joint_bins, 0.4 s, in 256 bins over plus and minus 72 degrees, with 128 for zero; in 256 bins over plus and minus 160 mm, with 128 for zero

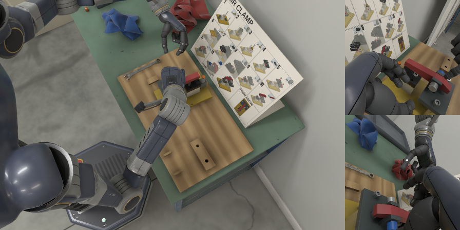R joints 18 21 -35 102 47 -74 -45, 472 6 179, 23 23 -95, 33 90 30, 55, tips 15 -1 124, 15 95 126, 6 43 75, -10 40 66, -22 39 60. L joints 40 63 -78 50 122 -74 -27, 544 128 170, -49 -59 -64, -76 64 0, 30, tips 15 -25 124, 24 -69 126, 7 -69 125, -10 -41 66, -21 -39 59. Torso joints 696. Base. Camera 267 -411 1049, 16 33 -93, 88 -48 -2

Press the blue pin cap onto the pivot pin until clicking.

122 131 114 135 102 126 111 149 128 128 128 128 128 128 128 128 128 128 128 128 128 128 128 128 128 128 128 128 128 128 79 128 128 128 128 128 128 128 128 128 128 128 128 128 128 128 128 128 128 128
